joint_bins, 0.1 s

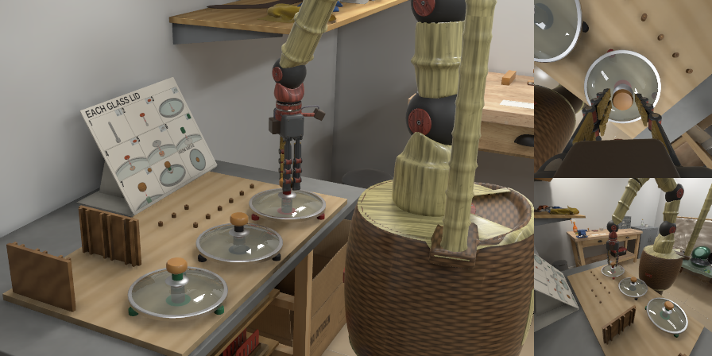R joints 32 5 40 106 0 29 -68, 409 -239 105, 0 0 -100, 58 -81 0, 49. Torso joints 262. Base. Camera -52 1391 772, 28 -89 -37, -95 -30 1

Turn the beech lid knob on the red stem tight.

128 128 128 128 128 128 86 95 128 128 128 128
